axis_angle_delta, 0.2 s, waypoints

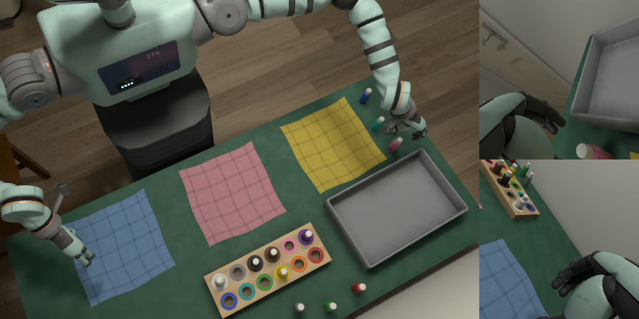R 386 -305 172, 0 0 -100, 97 26 0, 36, tips 13 15 104, 18 64 105, 3 64 105. L 468 620 107, 0 -1 -100, -57 -82 1, 46, tips 13 -10 105, 18 -68 105, 3 -69 105. Base. Camera 682 -45 1152, -32 17 -93, 45 89 1

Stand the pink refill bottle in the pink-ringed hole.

right position: 0.0 0.0 0.0; gripper: 3.7; thumb: 0.0 -0.1 0.1; index: 0.0 0.1 0.0; middle: 0.0 0.1 0.0
left position: 0.0 -0.1 -0.4; rotation: 0.84 -0.24 -0.49 0.2; gripper: 4.6; thumb: 0.0 0.0 0.0; index: 0.0 0.0 0.0; middle: 0.0 0.0 0.0
base: 0.0 0.0 0.0
